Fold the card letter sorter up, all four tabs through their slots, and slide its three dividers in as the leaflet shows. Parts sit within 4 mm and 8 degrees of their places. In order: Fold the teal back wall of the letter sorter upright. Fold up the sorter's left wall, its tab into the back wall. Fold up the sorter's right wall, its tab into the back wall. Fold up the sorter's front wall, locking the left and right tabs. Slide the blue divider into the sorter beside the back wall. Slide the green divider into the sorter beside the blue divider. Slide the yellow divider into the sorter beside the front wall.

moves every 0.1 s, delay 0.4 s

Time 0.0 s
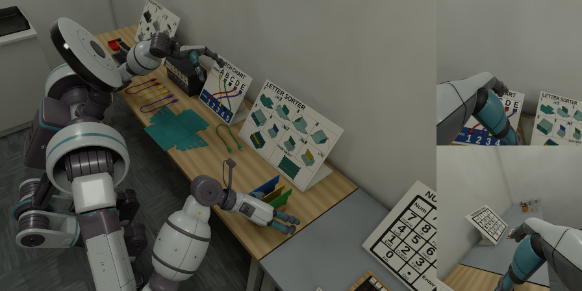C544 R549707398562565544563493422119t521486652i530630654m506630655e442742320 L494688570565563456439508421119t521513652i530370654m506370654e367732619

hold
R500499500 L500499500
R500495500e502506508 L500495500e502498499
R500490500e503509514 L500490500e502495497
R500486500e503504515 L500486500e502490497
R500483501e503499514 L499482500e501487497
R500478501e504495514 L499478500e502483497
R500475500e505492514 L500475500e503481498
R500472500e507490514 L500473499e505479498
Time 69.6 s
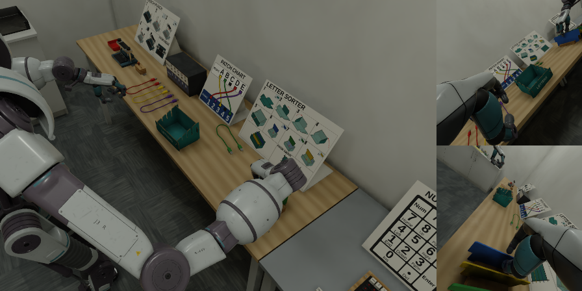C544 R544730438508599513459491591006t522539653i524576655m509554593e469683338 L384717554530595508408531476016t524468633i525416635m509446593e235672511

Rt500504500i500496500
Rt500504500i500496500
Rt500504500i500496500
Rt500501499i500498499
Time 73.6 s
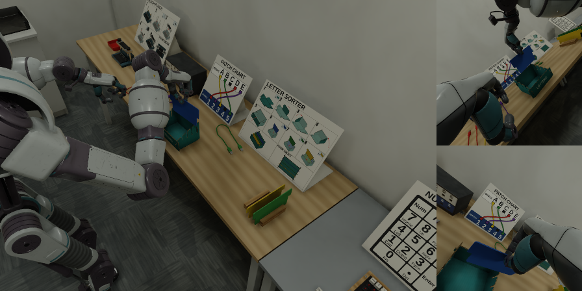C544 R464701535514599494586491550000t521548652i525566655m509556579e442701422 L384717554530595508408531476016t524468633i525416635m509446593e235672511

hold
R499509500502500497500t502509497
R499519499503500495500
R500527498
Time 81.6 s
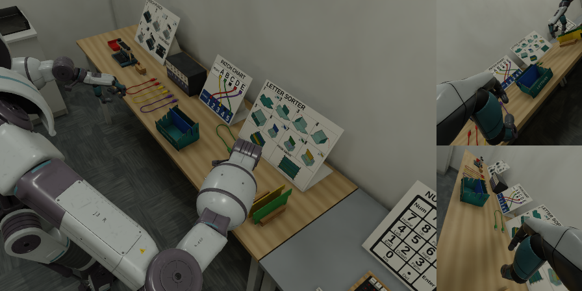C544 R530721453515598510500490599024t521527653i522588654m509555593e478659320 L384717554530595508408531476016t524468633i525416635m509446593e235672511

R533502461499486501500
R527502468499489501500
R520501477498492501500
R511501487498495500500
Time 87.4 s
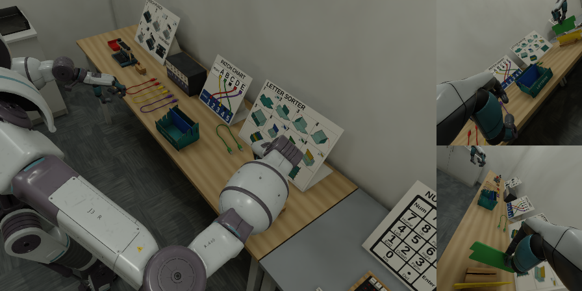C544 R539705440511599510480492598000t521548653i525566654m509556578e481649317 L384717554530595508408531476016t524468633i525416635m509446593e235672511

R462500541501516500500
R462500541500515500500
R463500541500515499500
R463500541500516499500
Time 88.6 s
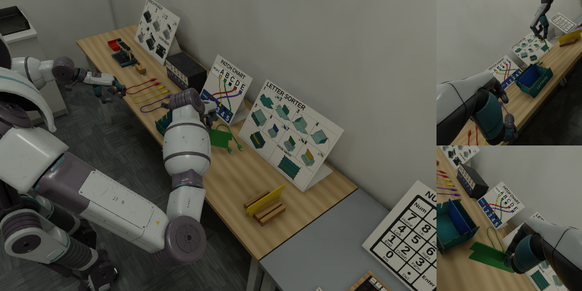C544 R494705490514599502547491588000t521548653i525566654m509556578e477681355 L384717554530595508408531476016t524468633i525416635m509446593e235672511

R462501541499516500500e474513566
R462501541499515500500
R463500541499515499500
R462503540498516499500
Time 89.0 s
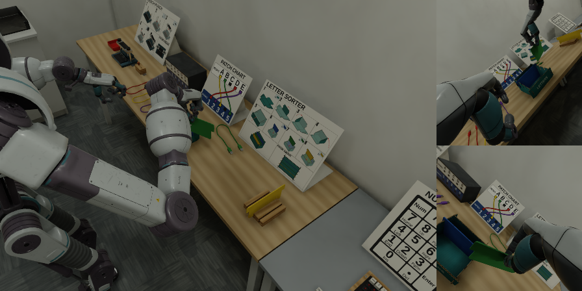C544 R476705510514599498569491571000t521548653i525566654m509556578e470691382 L384717554530595508408531476016t524468633i525416635m509446593e235672511

R469508533499513499500e472501548
R480515521499507499500
R492516509499503500500
R498509502500501500500
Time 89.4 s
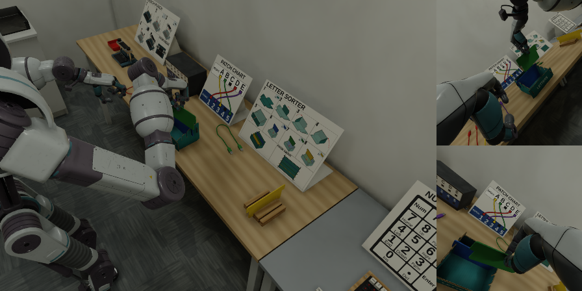C544 R460705528513599495585492553000t521548653i525566654m509556578e458696409 L384717554530595508408531476016t524468633i525416635m509446593e235672511

hold
hold
hold
hold
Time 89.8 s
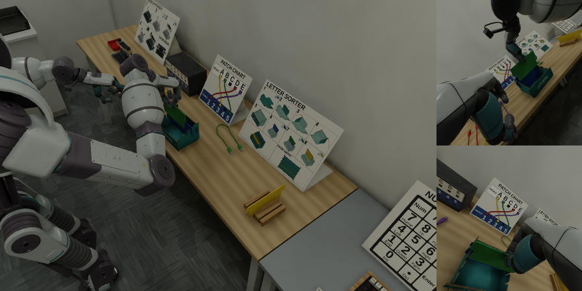C544 R453710535513599492590492544000t521548653i525566654m509556578e449697423 L384717554530595508408531476016t524468633i525416635m509446593e235672511

R502509500
R504518500
R502526500
R500527501
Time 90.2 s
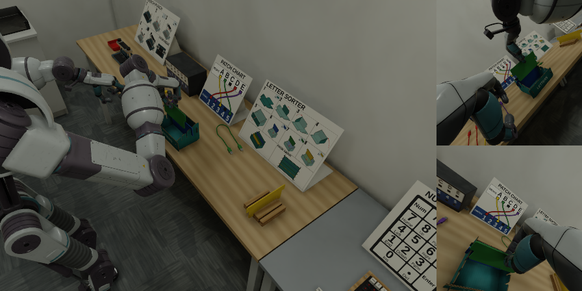C544 R453710535513599493590491544000t521548653i525566654m509556578e449697423 L384717554530595508408531476016t524468633i525416635m509446593e235672511

R500525500500501499500e497504494
R500518500
R500510500500500500500
hold
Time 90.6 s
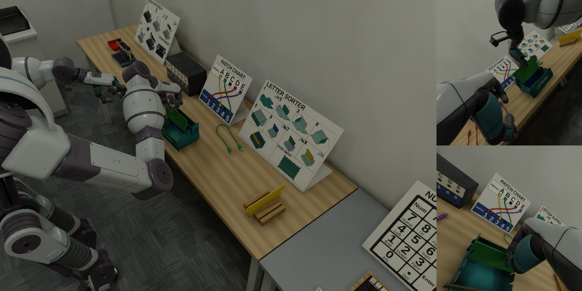C544 R454717536513599493590492544000t521548653i525566654m509556578e447699420 L384717554530595508408531476016t524468633i525416635m509446593e235672511

hold
hold
R500500499501500500500
R500502498503499501500
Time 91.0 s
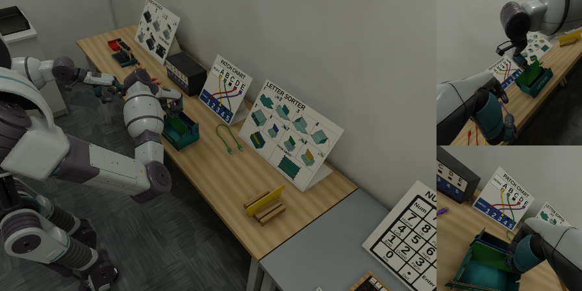C544 R454725536513599492590491543000t521548653i525566654m509556578e446700419 L384717554530595508408531476016t524468633i525416635m509446593e235672511

R500503497506499503500
R501504497
R500505499
R499506501
R499506501
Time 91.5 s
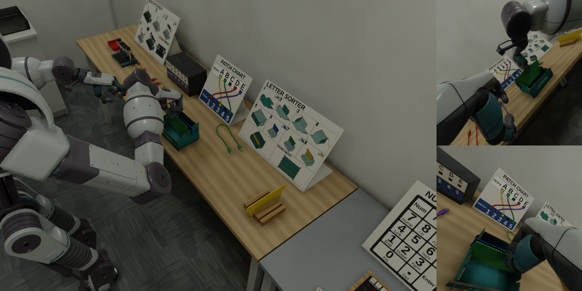C544 R454725536513599493590491543000t521548653i525566654m509556578e446701417 L384717554530595508408531476016t524468633i525416635m509446593e235672511

R500506500
R500505499501500499500
R499505499
R499505499501500499500
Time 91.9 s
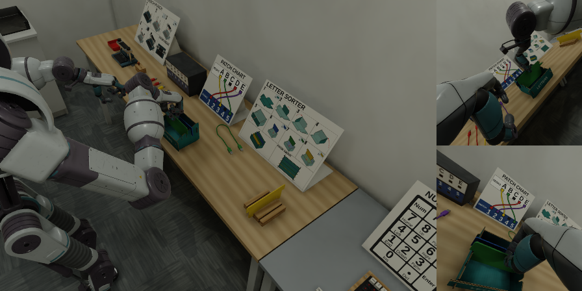C544 R454727535511599498590491544000t521548653i525566654m509556578e446703414 L384717554530595508408531476016t524468633i525416635m509446593e235672511

R499505499502500498500
R499505499
R500505499501500499500t502510497
R500506499501500499500
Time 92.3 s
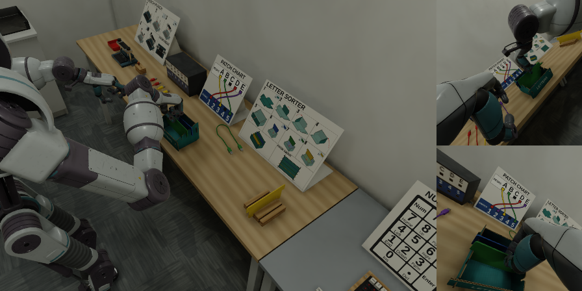C544 R454730535512599499589490543000t521548653i525566654m509556578e445703413 L384717554530595508408531476016t524468633i525416635m509446593e235672511

R499506500
R500505500500500499500
R500504500
R500504500
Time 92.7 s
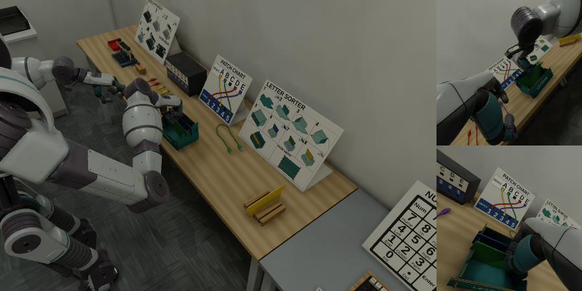C544 R454732535514599501589487543000t521548653i525566654m509556578e444704411 L384717554530595508408531476016t524468633i525416635m509446593e235672511

R500503500
hold
hold
Rt500496500i500499500
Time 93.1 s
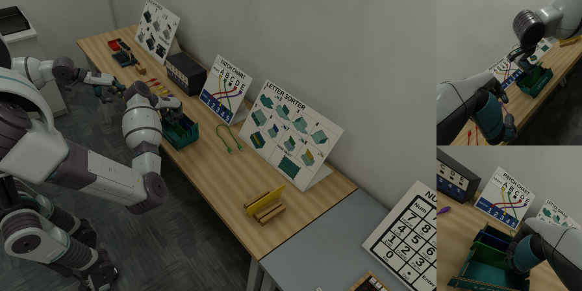C544 R453734535515599501589486543000t521548653i525566654m509556578e444705411 L384717554530595508408531476016t524468633i525416635m509446593e235672511

Rt501498499i500499500
Rt502498499i500499500
Rt502497499
Rt502495500
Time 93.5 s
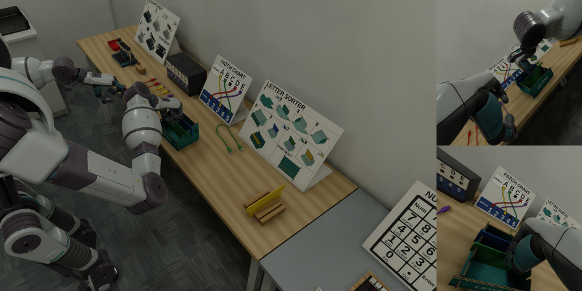C544 R453735535515599501589486543000t521548653i525566654m509556578e443705411 L384717554530595508408531476016t524468633i525416635m509446593e235672511

Rt500492501
Rt498494501
Rt497497501
hold
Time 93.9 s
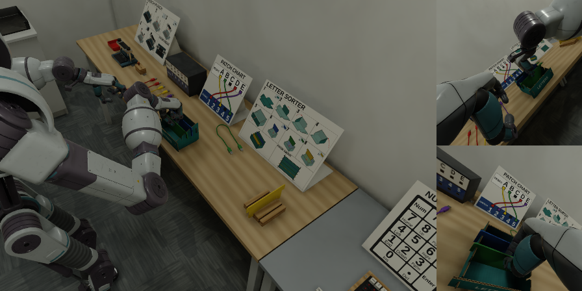C544 R454735535515599501589486543000t523544652i525566655m509556578e444705411 L384717554530595508408531476016t524468633i525416635m509446593e235672511

Rt499500500
hold
hold
R500483500t501502500i499511500m500499514e507495504
R502467498500499500500t501499500i498517499e512492505
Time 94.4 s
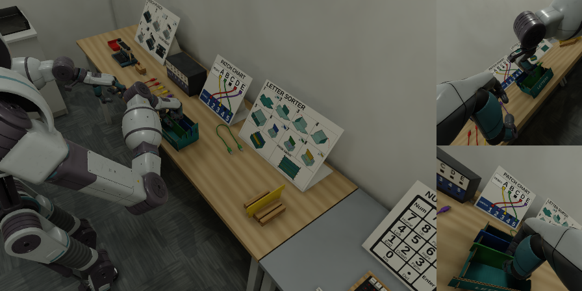C544 R453735535515599501589486543003t521538653i525566655m509556578e444705411 L384717554530595508408531476016t524468633i525416635m509446593e235672511

R511461490500495500500t501495500i498518499e519490494
R520469479499491500500t500491500i498512500e526490477
R530482468499487500500t500491501i499507501m500500501e532490459
R536496461499485500500e534490444
R538503459499484500500t500497500e533487437
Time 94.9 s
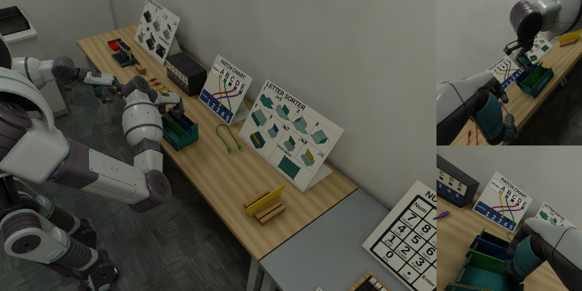C544 R454726534515599502588486545009t522538653i524579654m509554591e446703412 L384717554530595508408531476016t524468633i525416635m509446593e235672511

R539502459500483500500e531482436
R538503459500483501500e529477435
R538504459499483501500e526473436
R538501459499483500500e524469439
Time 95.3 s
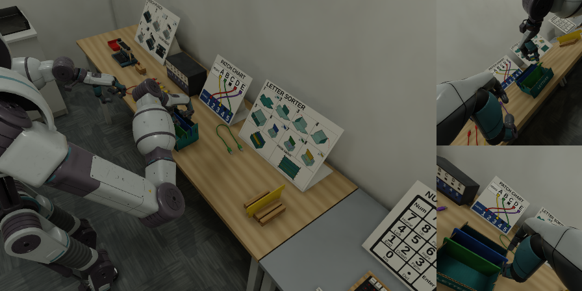C544 R467720520516599503578486561023t521528654i522588655m509554593e459699395 L384717554530595508408531476016t524468633i525416635m509446593e235672511

R539502459500484500500e521465440
R539503459500484501500
R539501459500483501500
R538503459499483501500
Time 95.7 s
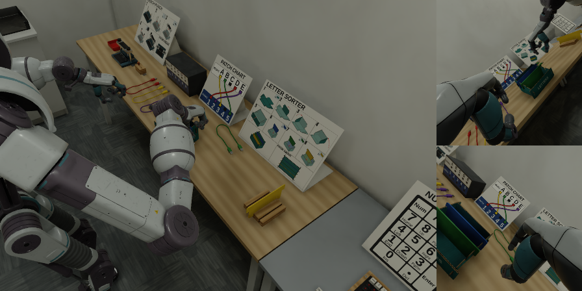C544 R481720504516599505562486577024t521527653i522588655m509554593e471690368 L384717554530595508408531476016t524468633i525416635m509446593e235672511

R539504459499483501500
R539503459500483501500
R540502459500483500500
R540502459500484500500
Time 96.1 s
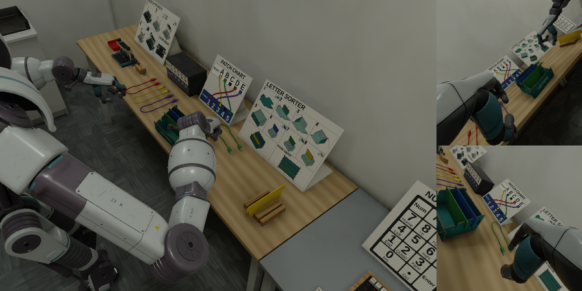C544 R497721487515599507541487590024t521527653i522588655m509554593e479674344 L384717554530595508408531476016t524468633i525416635m509446593e235672511

R540502459500484501500
R540503459499484501500
R540503459499484500500
R539503459499483500500
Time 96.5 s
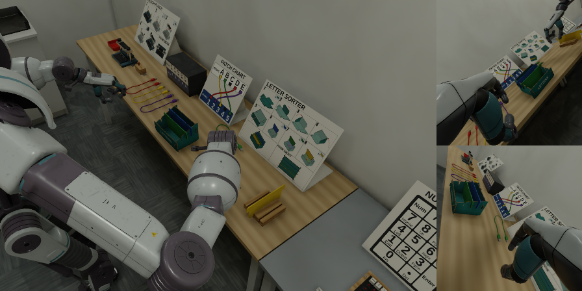C544 R515722467513599510513489599024t521527653i522588655m509554593e483656328 L384717554530595508408531476016t524468633i525416635m509446593e235672511

R538502460499483500500
R538502461499484500500e502500503
R537503462499484500500e504501507
R530502469499487500500e505502509
